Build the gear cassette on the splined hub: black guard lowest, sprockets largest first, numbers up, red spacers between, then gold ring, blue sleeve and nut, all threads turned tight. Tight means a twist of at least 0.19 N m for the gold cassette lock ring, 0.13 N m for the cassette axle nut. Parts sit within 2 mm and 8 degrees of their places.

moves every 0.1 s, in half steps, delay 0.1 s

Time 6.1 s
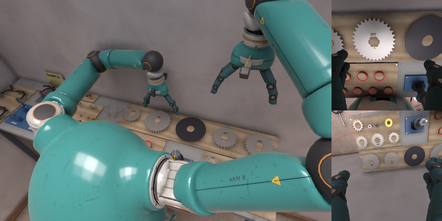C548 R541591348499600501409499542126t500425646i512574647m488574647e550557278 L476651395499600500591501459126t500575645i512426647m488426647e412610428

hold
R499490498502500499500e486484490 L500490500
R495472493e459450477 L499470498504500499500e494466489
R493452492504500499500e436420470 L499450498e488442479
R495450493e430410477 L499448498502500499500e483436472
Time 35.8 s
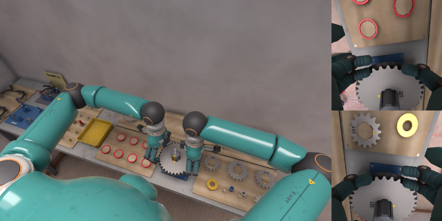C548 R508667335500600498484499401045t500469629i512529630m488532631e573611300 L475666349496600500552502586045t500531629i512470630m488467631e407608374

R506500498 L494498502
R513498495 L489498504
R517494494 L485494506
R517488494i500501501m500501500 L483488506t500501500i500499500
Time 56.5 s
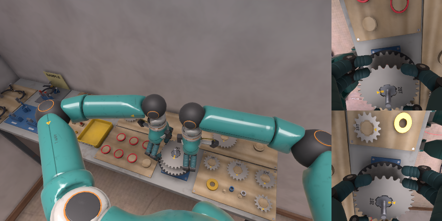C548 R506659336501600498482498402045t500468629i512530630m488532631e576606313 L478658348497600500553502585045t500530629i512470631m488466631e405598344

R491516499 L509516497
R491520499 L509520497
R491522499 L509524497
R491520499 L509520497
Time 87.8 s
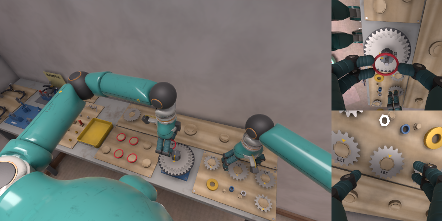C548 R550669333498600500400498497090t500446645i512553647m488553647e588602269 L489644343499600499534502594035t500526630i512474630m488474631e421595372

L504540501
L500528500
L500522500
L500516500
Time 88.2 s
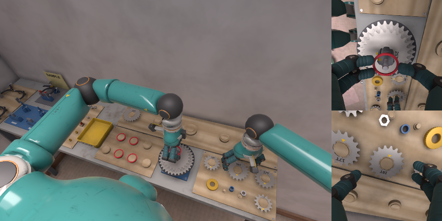C548 R550669333498600500400498497090t500446645i512553647m488553647e588602268 L491654342499600499534501594035t500526630i512474630m488474631e423601371

hold
hold
hold
L498502501499500498500
L498506501
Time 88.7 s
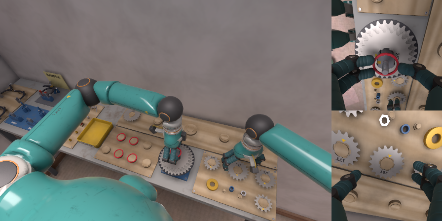C548 R550669333498600500400498497090t500446645i512553647m488553647e588602268 L491656342500600499534501594035t500526630i512474630m488474631e422602371

L500506500
L501506497
L500506500
L500506500
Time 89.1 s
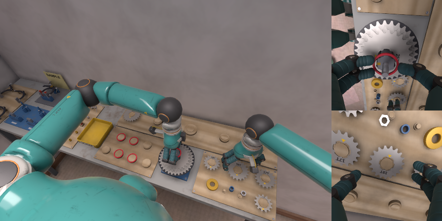C548 R550669333498600500400498497090t500446645i512553647m488553647e588602268 L491657342500600499534501594035t500526630i512474630m488474631e422603371

L500508500
L500510500
L500516500
L500520500
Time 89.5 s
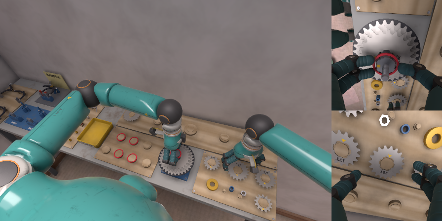C548 R550669333498600500400498497090t500446645i512553647m488553647e588602268 L491659342500600498534501594035t500526630i512474630m488474631e422604371

L500520500
L500518500
L500512500
L500506500t500496498
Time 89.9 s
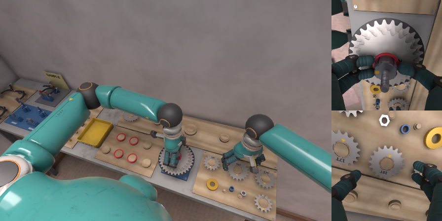C548 R550669333498600500400498497090t500446645i512553647m488553647e588602268 L491663342500600498535501594035t500526630i512474630m488474631e422606371

hold
hold
hold
L500498500t500498499i500501500m500502500
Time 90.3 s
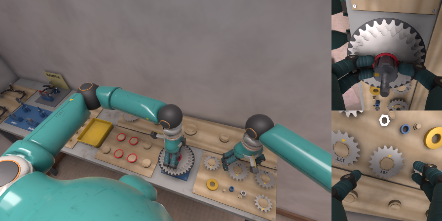C548 R550669333498600500400498497090t500446645i512553647m488553647e588602268 L491664342500600498535501594035t500526630i512474630m488474631e422607371

Lt500500501i500501500m500501500
L500496500t500502500i500498500m500498500
L500492500t500503500i500497500m500497500
L500478500t500507500i500494501m500494500
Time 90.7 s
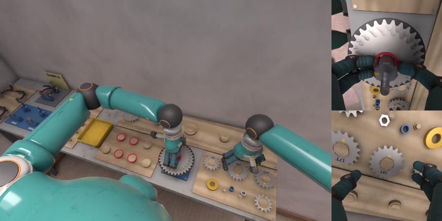C548 R550669333498600500400498497090t500446645i512553647m488553647e588602268 L491663342500600498534501594036t500527630i512473631m488473631e422606371

L500458500t500509506i500487513m500487512
L498432501t500516514i500481516m500484515
L494414507500502500500t500525514i500477512m500480512
L476424528500508500500t500523508i500486504m500481505
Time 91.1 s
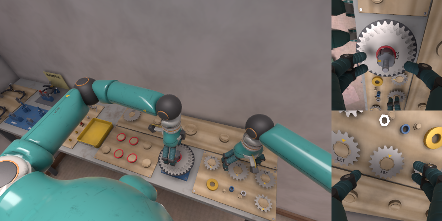C548 R550669333498600500400498497090t500446645i512553647m488553647e588602268 L490652342501600499535501594068t500541640i512455645m488457644e422601371

L458448554500512500500i500490501
L443476572500516500500t500506500
L435496579501518502500
L433514580501518502500
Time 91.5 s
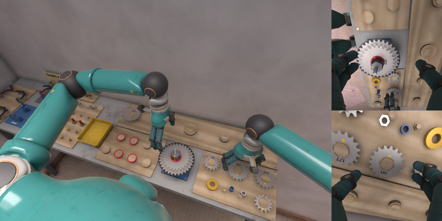C548 R550670333498600500400498497090t500446645i512553647m488553647e588602268 L481642355501600499544501590101t500560646i512442647m488441647e411595374

L435524579500514500500
L437534578500512500500
L439538578501510502500
L437540578501510502500
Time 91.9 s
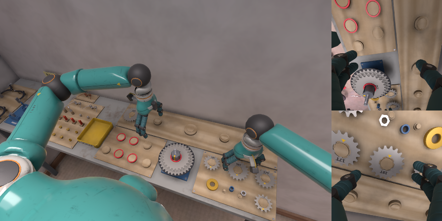C548 R550669333498600500400498497090t500446645i512553647m488553647e588602268 L466648372500600498553502585102t500561646i512442647m488441647e394598375

L439540578503510501500
L438540576502510499500
L438538576500510500500
L438538576501510502500
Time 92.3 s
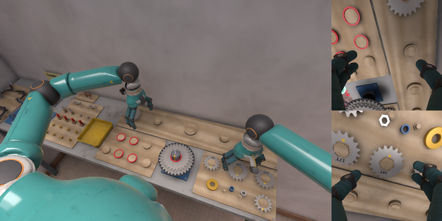C548 R550669333498600500400498497090t500446645i512553647m488553647e588602268 L453657389500600498560502580102t500561646i512442647m488441647e382602373

L438540576501510502500
L441538573502510499500
L446534569502510499500
L458528554501508502500
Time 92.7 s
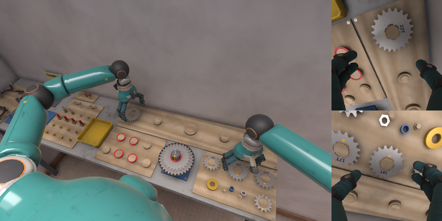C548 R550669333498600500400498497090t500446645i512553647m488553647e588602268 L439665406499600498566502576102t500561646i512442647m488441647e375605372

L471520536501506502500
L487510517
L496502506
hold
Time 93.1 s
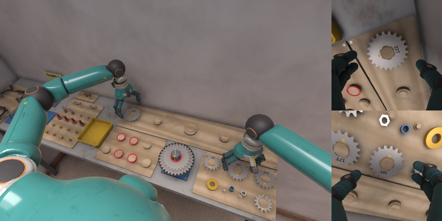C548 R550669333498600500400498497090t500446645i512553647m488553647e588602268 L434669413498600498568502573102t500561646i512442647m488441647e374607371

hold
L501516497
L501534497
L499540498
L501534502
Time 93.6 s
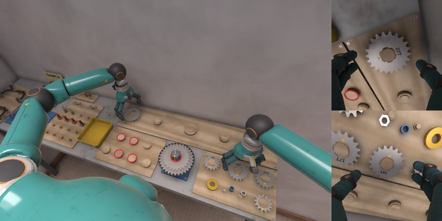C548 R550670333498600500400498497090t500446645i512553647m488553647e588602268 L434673412498600498568502573102t500561646i512442647m488441647e374608371

L500530500
L500526500
L500514500
hold
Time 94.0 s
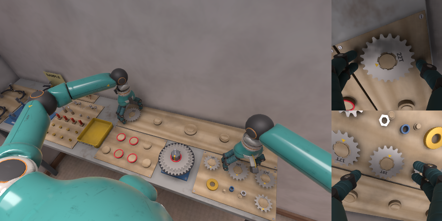C548 R550669333498600500400498497090t500446645i512553647m488553647e588602268 L434680412498600498568502573102t500561646i512442647m488441647e375612371

hold
L500500500499500503500t500494500i500503500m500504500
Lt500487500i500511500m500512500
L503500501500500500500t500488500i500511500m500512500
Lt500501500i500499500m500500501
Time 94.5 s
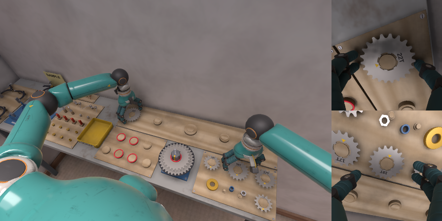C548 R550669333498600500400498497090t500446645i512553647m488553647e588602268 L434680412497600498568503573092t500555646i512445647m488446647e375612371

Lt500499500i500500501m500500501
Li500501500
Lt500496500i500504500m500504500
Lt500495501i500504500m500504500
Lt500495500i500504500m500504500
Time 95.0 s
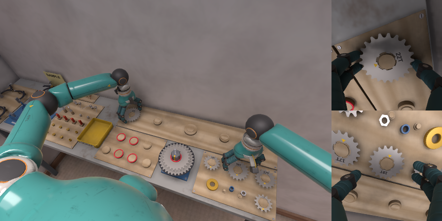C548 R550669333498600500400498497090t500446645i512553647m488553647e588602268 L434680413498600498568503573087t500552646i512448647m488449647e375612371

L500494500i500504500
L500488500m500504500
L499474498t500495500i500505500
L505464492
